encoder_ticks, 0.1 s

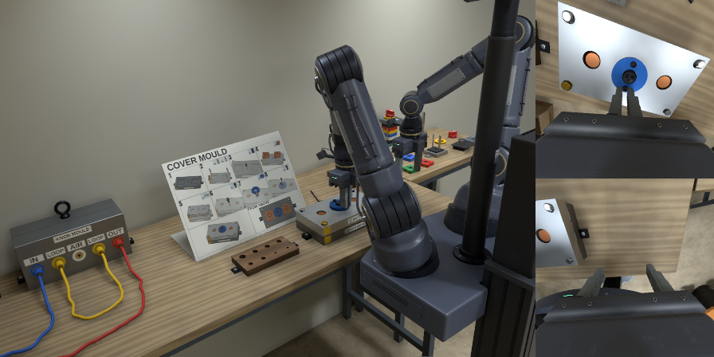R joints -21 10 -2 127 -24 52 34, 319 -158 134, 0 0 -100, 1 -100 0, 77. L joints -27 27 -1 121 -26 44 59, 350 81 86, 0 1 -100, 22 -98 -1, 8. Torso joints 527. Base. Camera -566 901 732, 78 -47 -41, -54 -84 -7
1813,2158,2020,3491,1779,2645,2430,77,1738,2360,2034,3419,1754,2551,2721,8,527,0,0,2048

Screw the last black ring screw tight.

1813,2158,2020,3491,1778,2645,2430,77,1804,2357,2106,3422,1711,2564,2430,0,527,0,0,2048
